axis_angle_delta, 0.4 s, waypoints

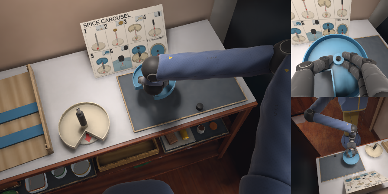R 844 -164 186, 63 -15 -76, -15 -99 7, 21, tips 0 -28 176, 15 16 177, -15 17 178. Base. Camera 74 -7 1339, 50 -7 -86, -15 -99 0

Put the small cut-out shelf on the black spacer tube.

position: -4.9 13.1 4.5; rotation: -0.01 0.00 1.00 22.9; gripper: 0.6; thumb: 0.0 2.1 -0.8; index: 0.0 -1.6 -0.7; middle: 0.0 -1.8 -0.7
base: 0.0 0.0 0.0
